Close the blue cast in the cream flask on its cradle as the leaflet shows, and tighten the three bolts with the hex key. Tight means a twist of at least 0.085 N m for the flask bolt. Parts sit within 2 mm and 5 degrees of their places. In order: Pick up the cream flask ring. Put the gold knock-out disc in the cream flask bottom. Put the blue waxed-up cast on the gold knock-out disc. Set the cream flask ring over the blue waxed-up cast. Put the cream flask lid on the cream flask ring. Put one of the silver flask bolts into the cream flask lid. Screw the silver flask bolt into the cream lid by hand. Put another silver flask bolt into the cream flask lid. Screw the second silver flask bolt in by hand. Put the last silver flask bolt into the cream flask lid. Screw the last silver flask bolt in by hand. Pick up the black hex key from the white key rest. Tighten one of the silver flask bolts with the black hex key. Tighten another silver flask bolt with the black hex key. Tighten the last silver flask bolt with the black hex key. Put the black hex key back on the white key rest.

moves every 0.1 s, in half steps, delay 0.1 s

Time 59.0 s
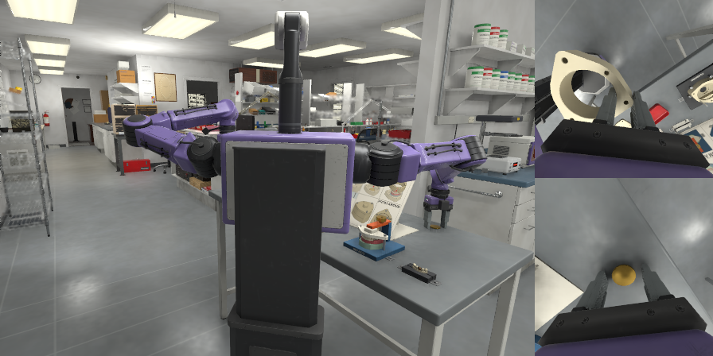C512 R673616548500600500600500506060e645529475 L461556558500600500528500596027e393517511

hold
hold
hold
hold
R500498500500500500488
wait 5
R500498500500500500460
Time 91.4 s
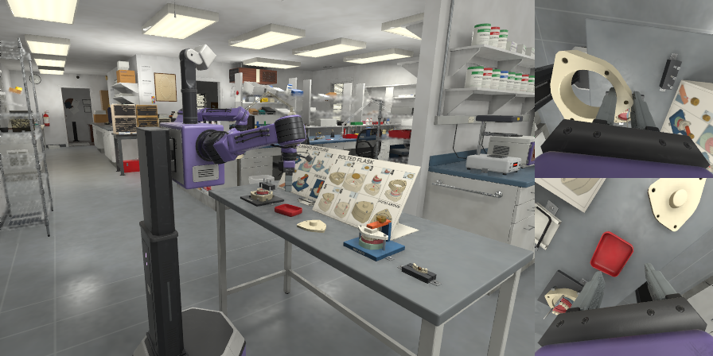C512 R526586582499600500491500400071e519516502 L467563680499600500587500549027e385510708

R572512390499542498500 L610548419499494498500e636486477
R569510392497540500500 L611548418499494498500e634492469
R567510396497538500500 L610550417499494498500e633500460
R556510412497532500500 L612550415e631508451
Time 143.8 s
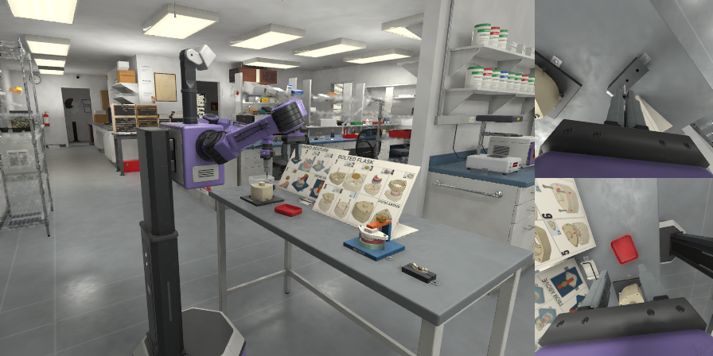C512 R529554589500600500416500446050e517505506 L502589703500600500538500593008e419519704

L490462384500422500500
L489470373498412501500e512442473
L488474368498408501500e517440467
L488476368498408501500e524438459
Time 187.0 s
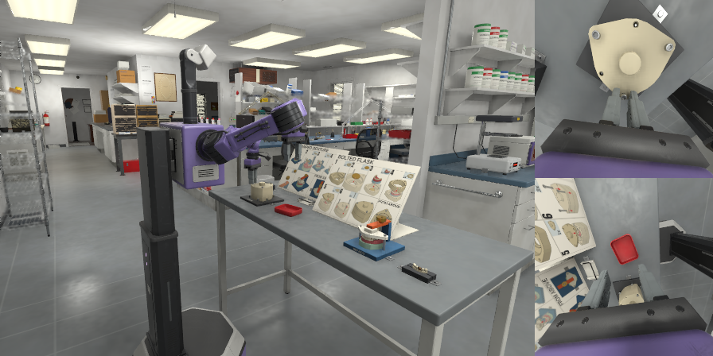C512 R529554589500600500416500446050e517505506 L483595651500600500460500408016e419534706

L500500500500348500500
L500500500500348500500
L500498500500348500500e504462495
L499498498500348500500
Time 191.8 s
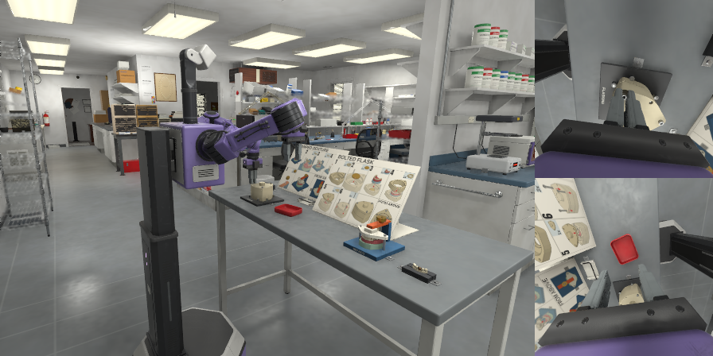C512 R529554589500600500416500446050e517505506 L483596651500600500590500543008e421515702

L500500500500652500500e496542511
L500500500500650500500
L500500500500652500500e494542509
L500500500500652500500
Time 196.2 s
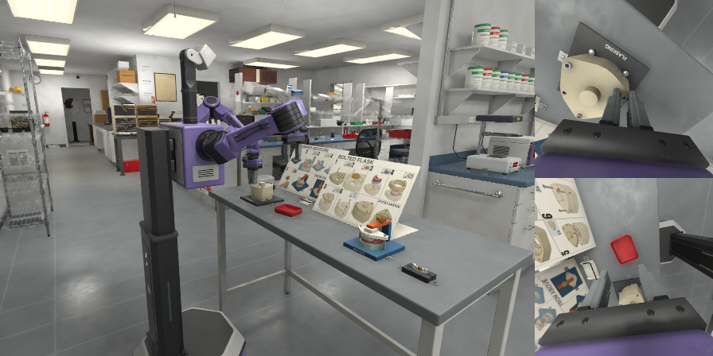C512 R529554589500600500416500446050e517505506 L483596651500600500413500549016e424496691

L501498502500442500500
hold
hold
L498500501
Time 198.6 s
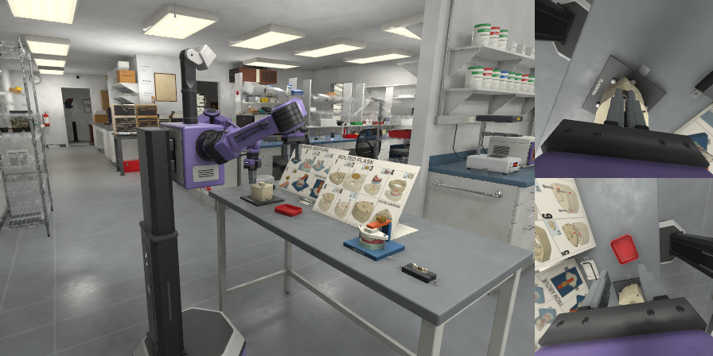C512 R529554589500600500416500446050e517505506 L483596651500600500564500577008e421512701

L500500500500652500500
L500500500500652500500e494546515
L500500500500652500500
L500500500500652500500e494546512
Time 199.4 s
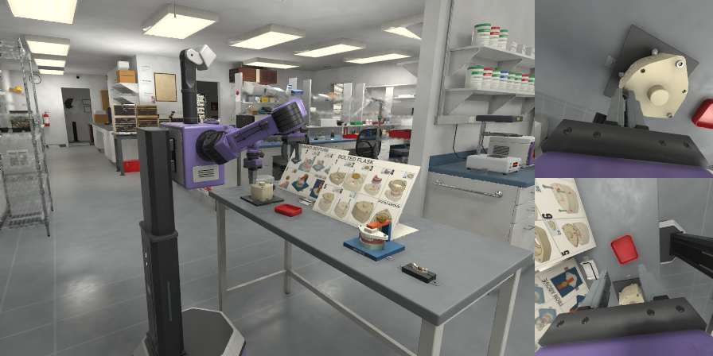C512 R529554589500600500416500446050e517505506 L483596651500600500566500425008e420525705

L500500500500650500500
L500500500500650500500e498542504
L500500500500650500500
L500500500500652500500e497540502
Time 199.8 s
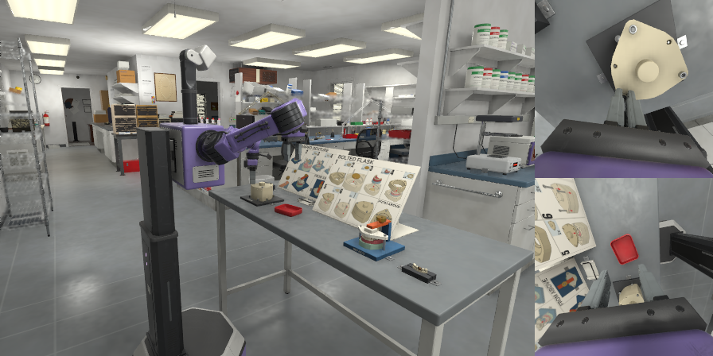C512 R529554589500600500416500446050e516505506 L483596651500600500487500401008e420531706

Re500498500 L500500500500652500500
L500500500500626500500e496536501
L500500500500580500500
hold
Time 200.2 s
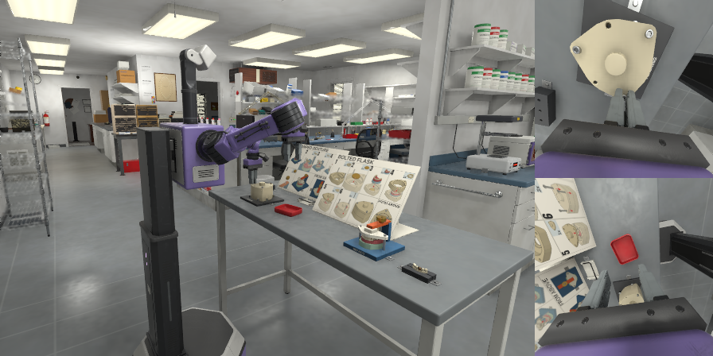C512 R529554589500600500416500446050e516505506 L483596651500600500420500440008e419537706

hold
L500500500498504501500
hold
hold
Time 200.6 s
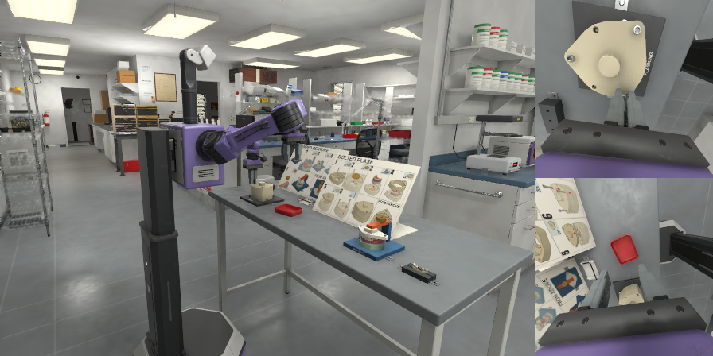C512 R529554589500600500416500446050e516505506 L483596651500600500415500448008e419539706

hold
L500500500500452500509
L500500500500404500500e503474500
L500500500500366500500
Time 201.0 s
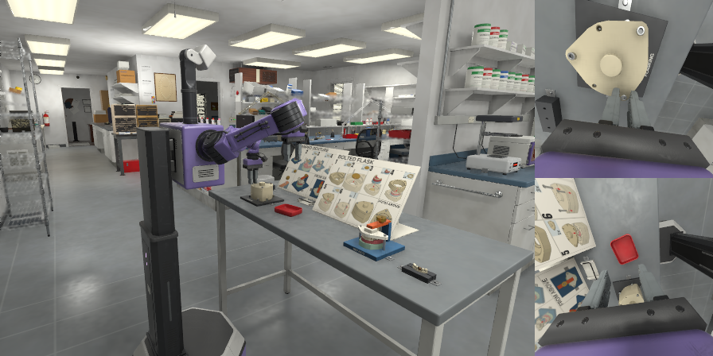C512 R529554589500600500416500446050e516505506 L483596651500600500421500438017e419539706

L499500498500354500500e501468502
L500498500500350500500
L498500501500348500500e505468496
L498500501500348500500
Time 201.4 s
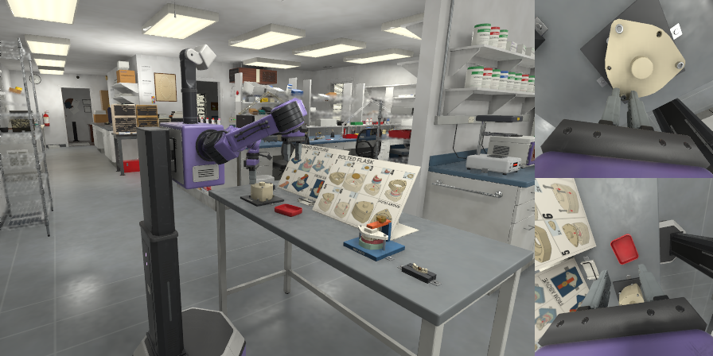C512 R529554589500600500416500446050e516504506 L483596651500600500491500400017e419533706

L500500500500348500500e504462495
L500500500500348500500
L500500500501348502500e505466494
L500498500501348502500
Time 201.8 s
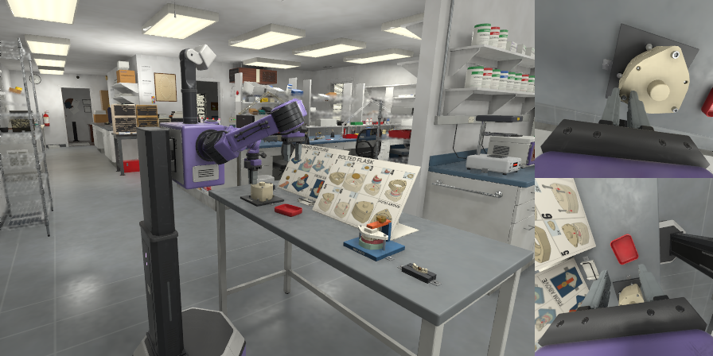C512 R529554589500600500416500446050e517505506 L483596651500600500570500428017e420527705

L500498500500348500500
L500500500500348500500e504458489
L500498500500350500500
L498500501500350500500e503460488
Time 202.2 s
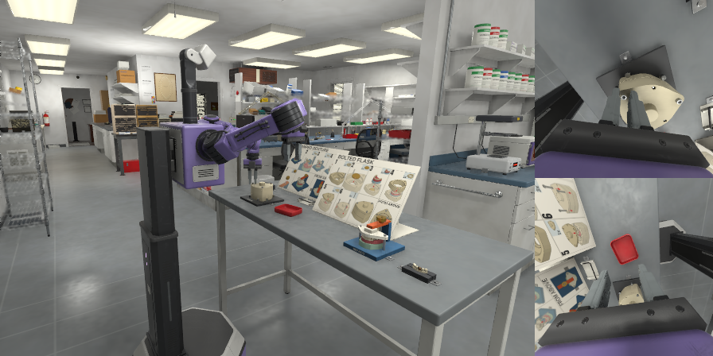C512 R529554589500600500416500446050e517505506 L483596651500600500600500506017e421520704

L500498500500348500500e505460486
L500500500500348500500
L500500500500348500500e507456482
L500500500500348500500
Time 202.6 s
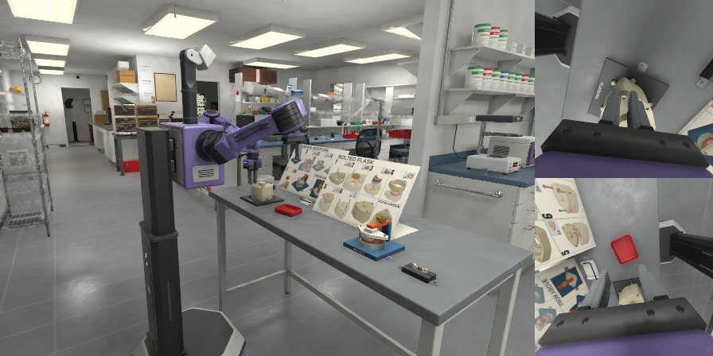C512 R529554589500600500416500446050e516505506 L483596651500600500561500579017e421513702

L499500498498348501500e506454478
L500498500498348501500
L500498500500348500500e507452472
L498498501500348500500
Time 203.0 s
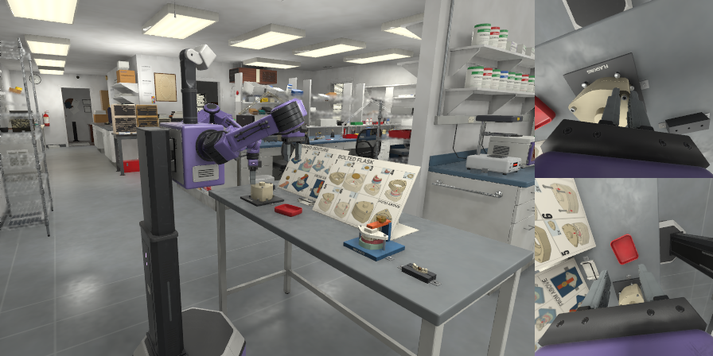C512 R529554589500600500416500446050e517505506 L483596651500600500479500598017e423505698

L498500501500350500500e508450464
L500500500500350500500e509448458
L500500500500356500500
L501498502500396500500
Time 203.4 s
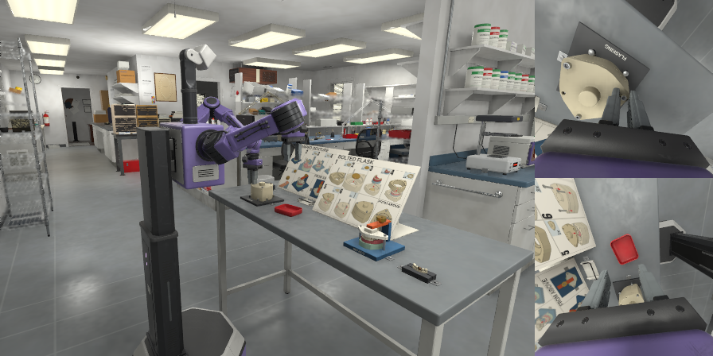C512 R529554589500600500416500446050e517505506 L483596651500600500413500549017e424497692

L501498502500442500500e502480483
hold
L498500501
hold
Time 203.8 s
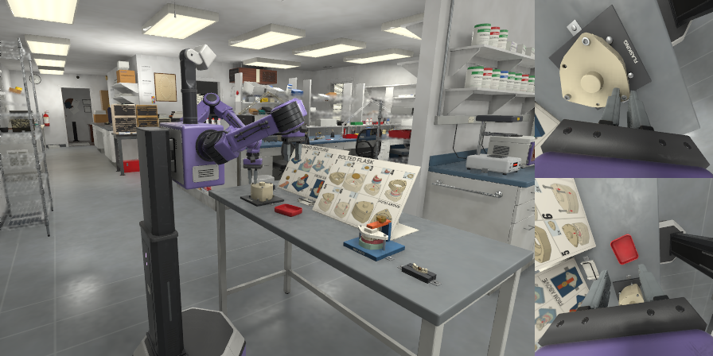C512 R529554589500600500416500446050e516505506 L483596651500600500401500515017e425492687

hold
L499500498500500500496
hold
L500500500500500500497
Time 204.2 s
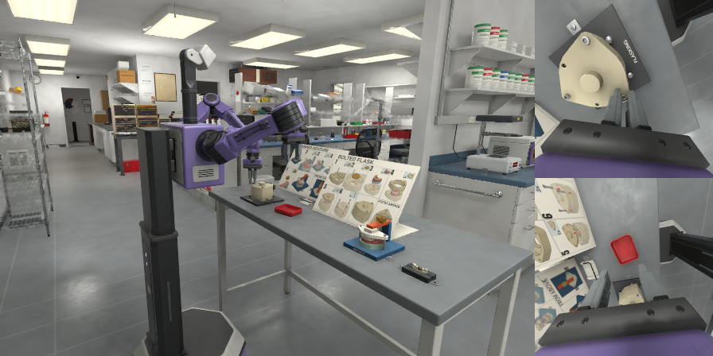C512 R529554589500600500416500446050e517505506 L483596651500600500401500515013e425492688

hold
L500500500500500500497
L500500500
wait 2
L500500500500526500500
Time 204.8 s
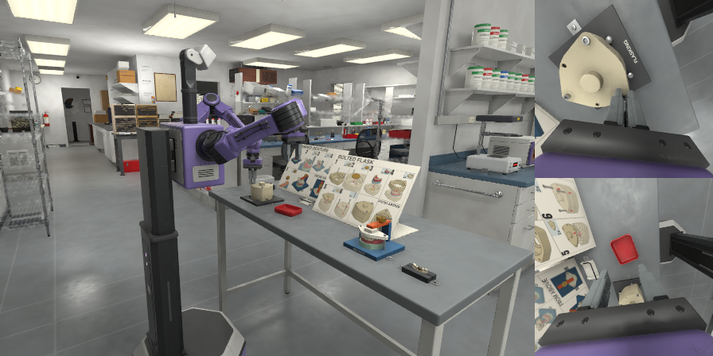C512 R529554589500600500416500446050e517505506 L483596651500600500401500515009e425492688

L500500500500572500500e495528526
L500500500500614500500
L500500500500638500500e491554544
L500500500500648500500
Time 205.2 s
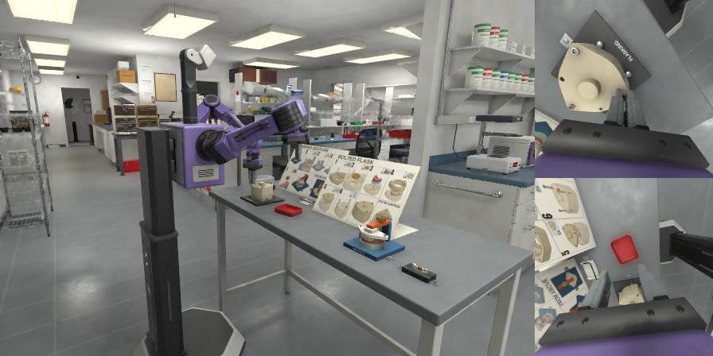C512 R529554589500600500416500446050e517505506 L483596651500600500410500544009e424495691

L500500500500650500500e490558540
L500500500500652500500
L500500500500652500500e490554533
L500500500500652500500
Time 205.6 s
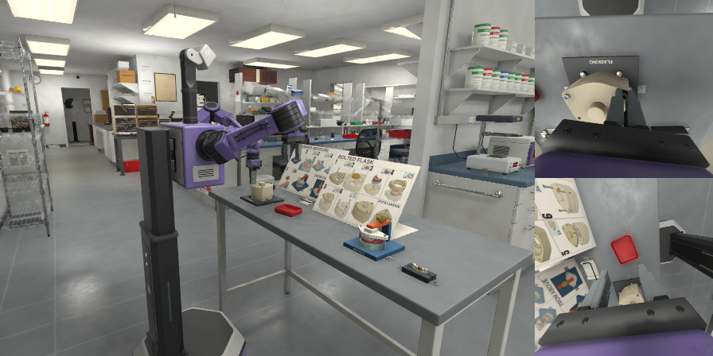C512 R529554589500600500416500446050e516505506 L483596651500600500473500596009e423504697

L500500500500652500500e492552526
L500502500500652500500
L500502500498650501500e493550520
L500502500498650501500
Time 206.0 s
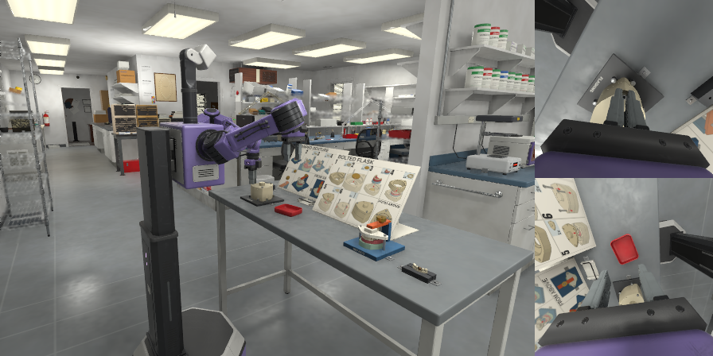C512 R529554589500600500416500446050e517504506 L483596651500600501556500583009e422512701

L500502500500650500500e494546515
L500502500499652498500
L500502500499652498500e494546512
L500502500500652500500
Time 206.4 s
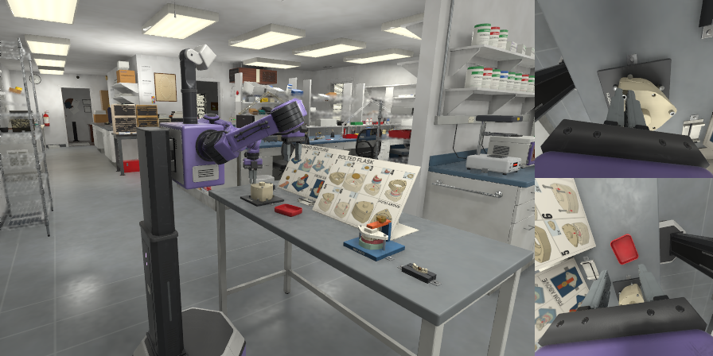C512 R529554589500600500416500446050e516505506 L483596651500600500599500512008e421519703

L500502500500652500500e496542508
L500502500500652500500
L500502500500652500500e495542506
L500502500500652500500
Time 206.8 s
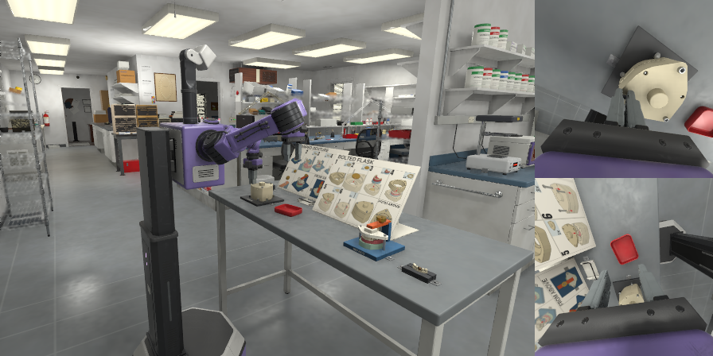C512 R529554589500600500416500446050e516505506 L483596651500600500574500433008e420526705

L500502500500652500500e496542505
L500502500500650500500
Re502494499 L500502500500650500500e495544504
L500502500500652500500
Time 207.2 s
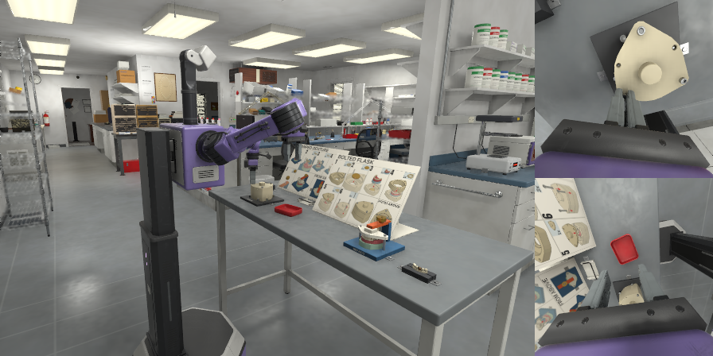C512 R529554589500600500416500446050e516505506 L483596651500600500497500400008e420532706

L500502500498652501500
L500502500498626501500e496534501
L500502500498580501500
hold
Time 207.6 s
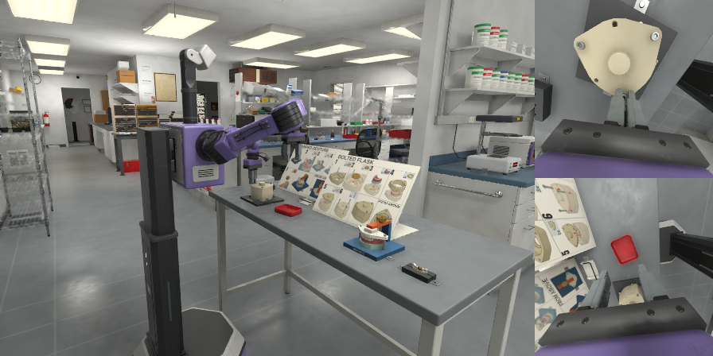C512 R529554589500600500416500446050e517505506 L483596651500600500424500435008e419537706

hold
hold
hold
R500500500500500500480 L500502500500500500518
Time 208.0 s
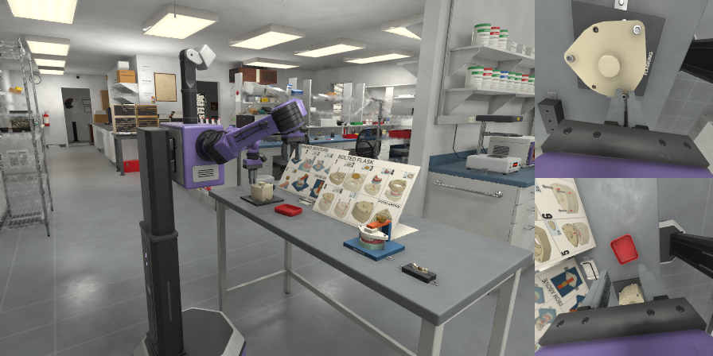C512 R529554589500600500416500446050e517505506 L483596651500600500415500448008e419539706

hold
hold
hold
R501502502 L500496500
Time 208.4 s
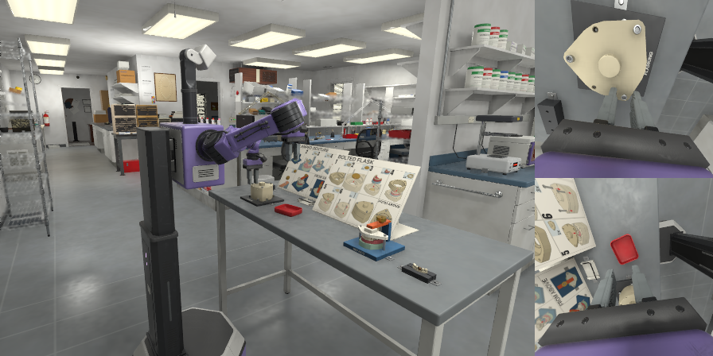C512 R529554589500600500416500446030e516505506 L483596651500600500414500448026e419539706

R505512514 L499480498
R513526530 L500462500
R524546552 L500448500
R532562571 L501442502
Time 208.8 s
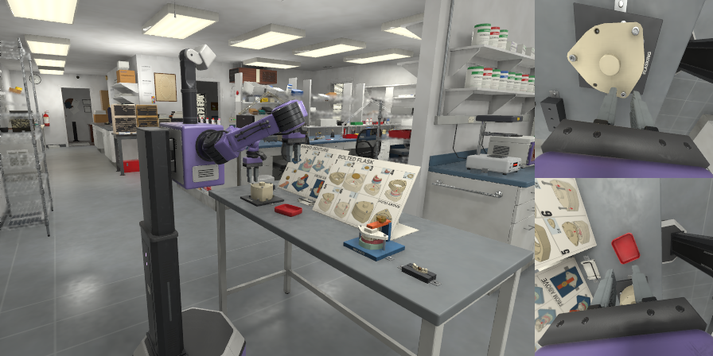C512 R530556592500600500416500446030e517505508 L483592651500600500415500448026e419538706

R538574584 L500452500
R540578590 L500466500
R541582594
R541582594502498499500 L500492500
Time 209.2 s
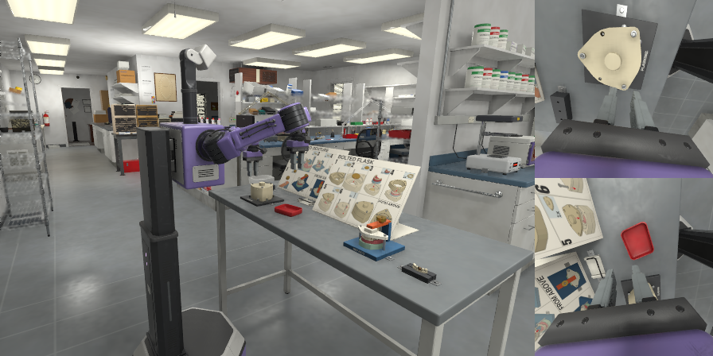C512 R536568605499600499416499446030e522506521 L483585651500600500415500448026e419533706

R541582594
R541582594
R541584594
R540586590
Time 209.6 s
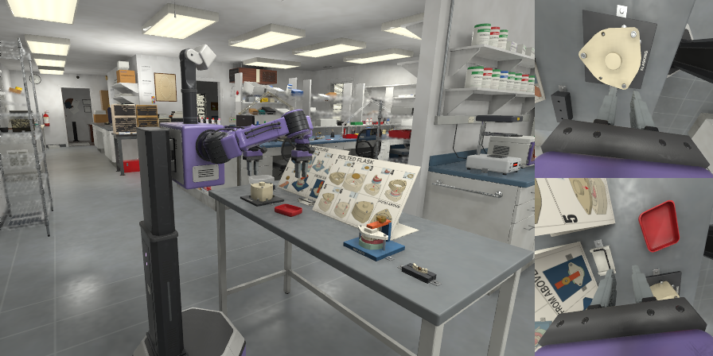C512 R543581620499600499416498445030e526512538 L483584651500600500415500448026e419532706

R532588571
R521588551
R512580529
R505566514
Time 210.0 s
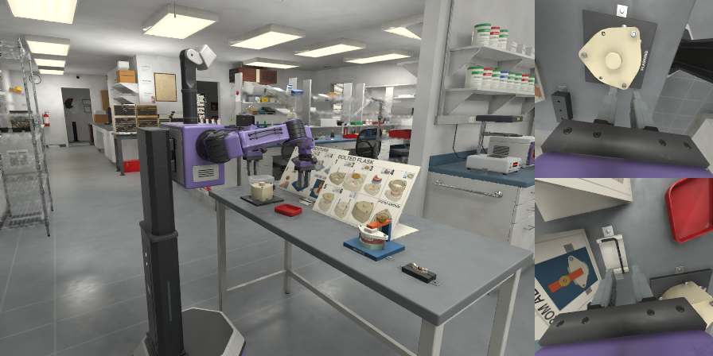C512 R548596631499600499416498445030e526520552 L483585651500600500415500448026e419532706

R502544503
hold
R500508500
hold
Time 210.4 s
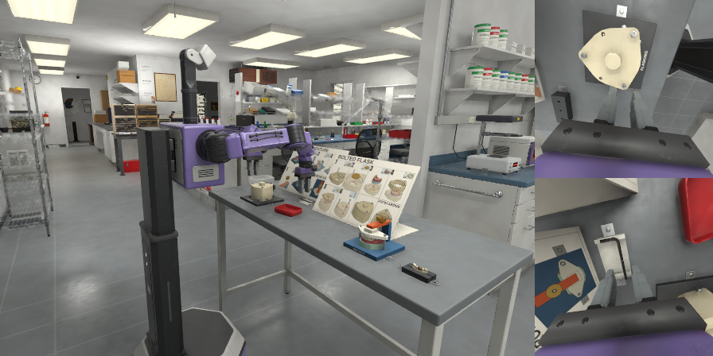C512 R549603632499600500416499445030e526525555 L483585651500600500415500448026e419532706

R500502500
hold
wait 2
R502512499
R503526498
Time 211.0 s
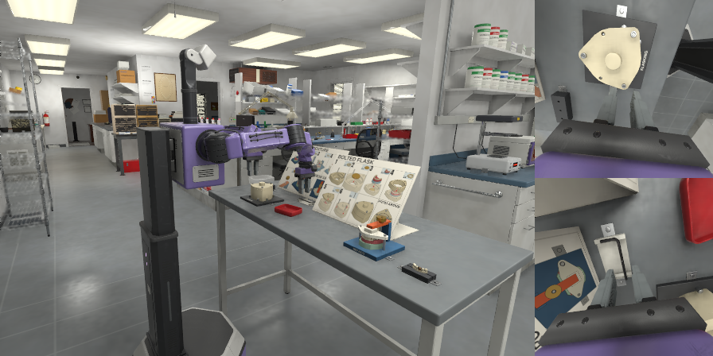C512 R549603632500600500416500445030e526526555 L483585651500600500415500448026e419532706

R503540498
R503546498
R502546499
R500544500
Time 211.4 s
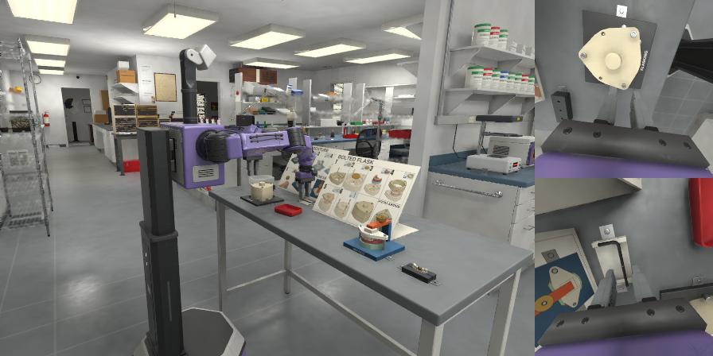C512 R549609632499600500416499445030e526528556 L483585651500600500415500448026e419532706

R500530500
hold
hold
hold
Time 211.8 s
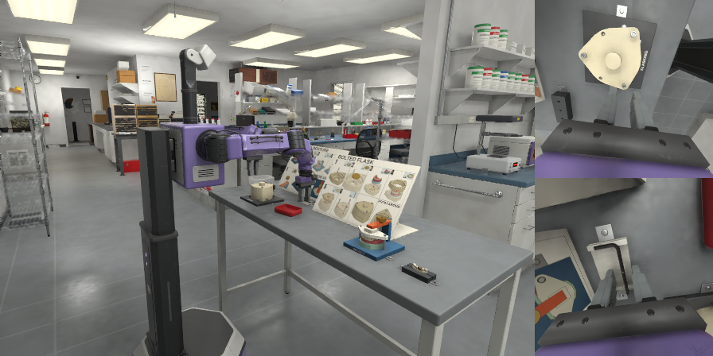C512 R549614632500600500416499445030e526531556 L483585651500600500415500448026e419532706

hold
R500500500500500500470
hold
hold
hold
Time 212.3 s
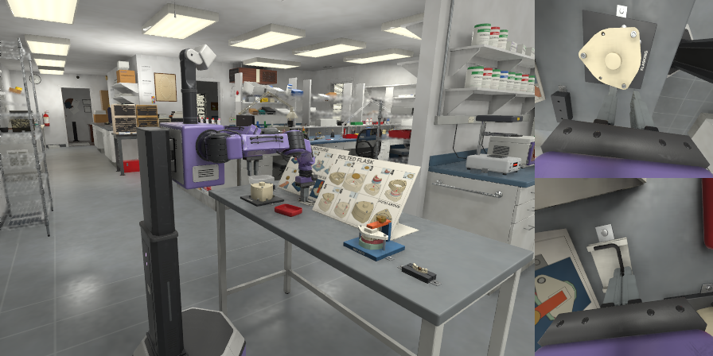C512 R550614632500600500416500445005e526532556 L483585651500600500415500448026e419532706

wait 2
R500488500
R500468500
R497446500502492496500
R489432498504480492500
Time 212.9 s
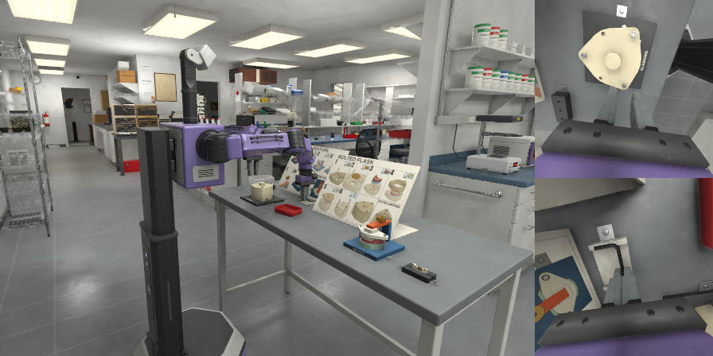C512 R550612632500600500416500445005e526531556 L483585651500600500415500448026e419532706

R478432497509456486500 L500494497496492501500
R464442495515430476500 L501484492488480501500
R454452495521406469500 L503474488481466504500e492500503
R444458495523394465500 L505466484475456507500e486494505
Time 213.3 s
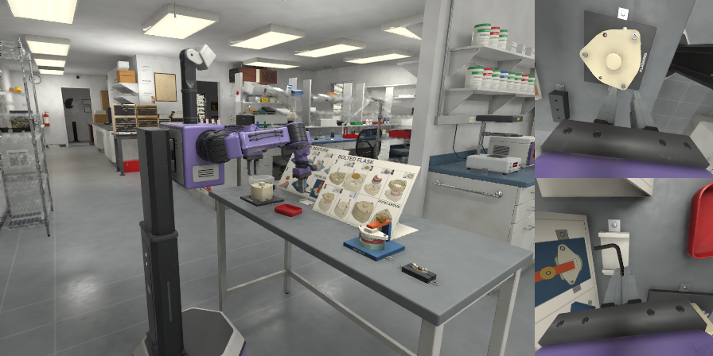C512 R546601632509599507435511425005e527524550 L483583650499600496418497443026e419532706

R439458496525388463500 L508462481470448507500e486494505
R436456496525388461500 L511454479468440507500e479490509
R435450497527388462500 L512450476465436507500
R434448495527388462500 L512450476463434508500
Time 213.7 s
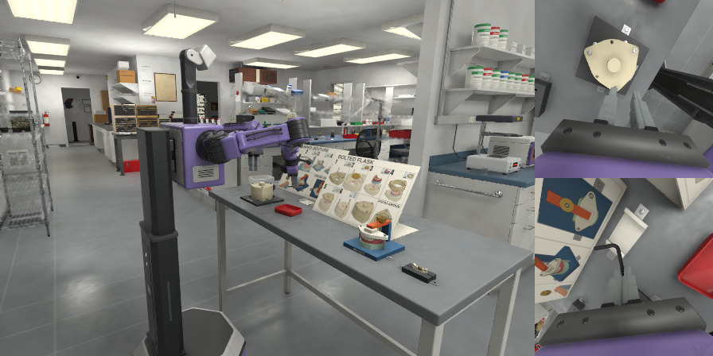C512 R536594631518594530495531405005e528519536 L484577647499598480439483423026e417530707

R432446496525388463500 L513448478462434509500
R431444495525388461500 L514448479462434509500
R428444494527388462500 L514448479462434509500
R427444493527388462500 L516446478462434509500e463500511
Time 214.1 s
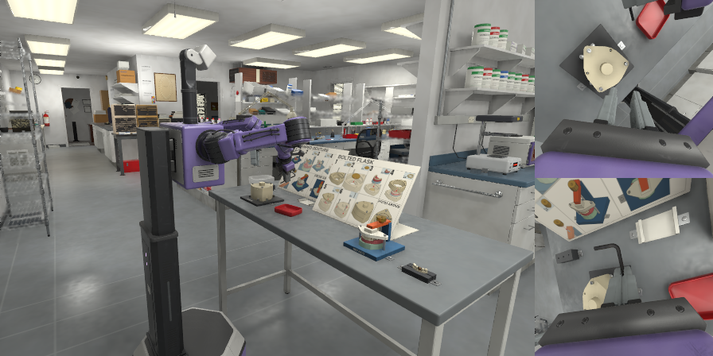C512 R525585630511584553558537428005e526518522 L486568644506592460472463411026e412529708

R427444490527388462500 L517446480462434509500e463504511
R427444490527388462500 L518446481460434507500
R428444487527386462500 L517448482463436508500
R428446487525386463500 L516452485465440507500
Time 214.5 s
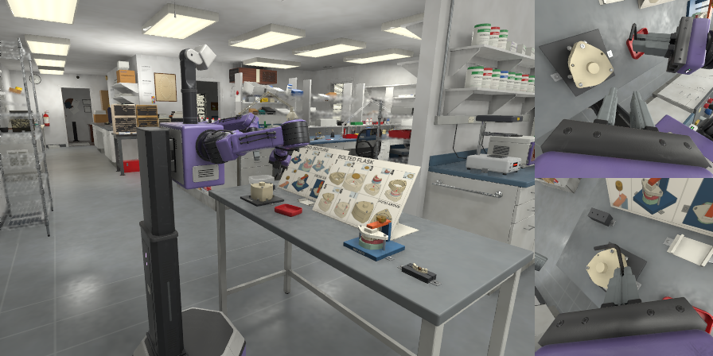C512 R513576629491575565595526483005e524519511 L489560640520582446507444418026e407529710

R429450486523394465500 L515454486469444506500
R436456486521406469500 L513458488472450506500
R453468488516428478500 L511468492478462504500
R472480493509456488500
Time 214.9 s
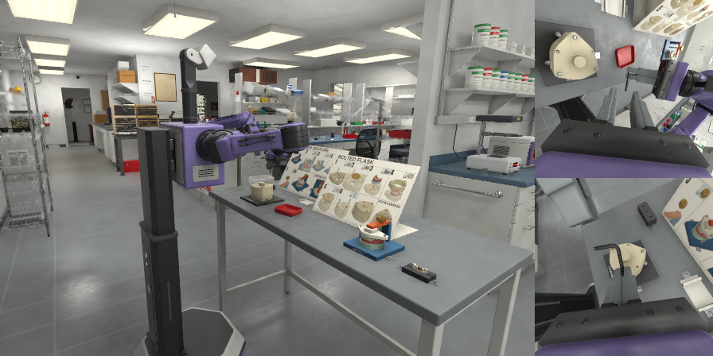C512 R502568626468571562591504541005e523521508 L491552638534573441533432435026e401527711

L503492498493490500500
hold
hold
hold
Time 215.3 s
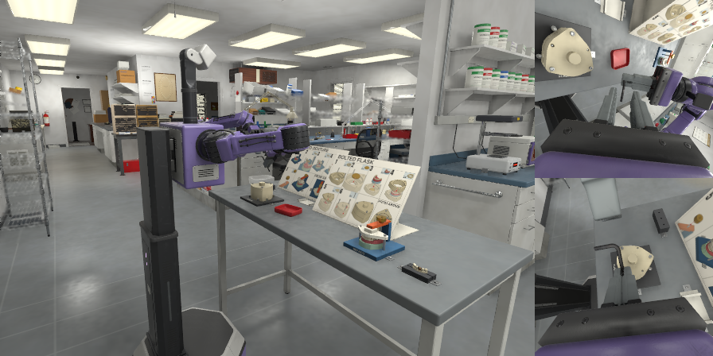C512 R500567626463571560585500553005e523522509 L492551638538571440538429441026e399527711

hold
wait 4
L507510492
L514522482498502501500
L518532474
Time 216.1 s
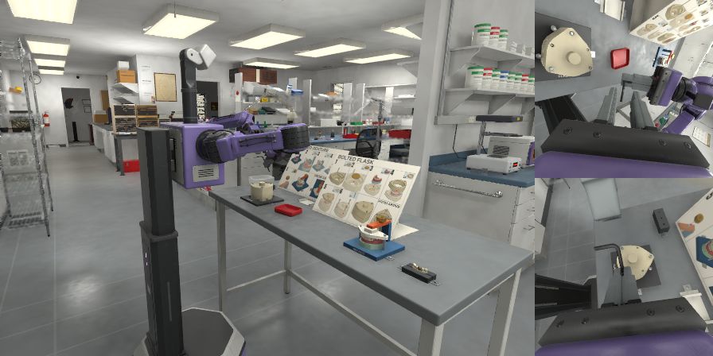C512 R500567626462571560585500553005e523522509 L492551637538571440538429441026e399527711

L520536470
L520536470e534516495
L518534471
L511524479
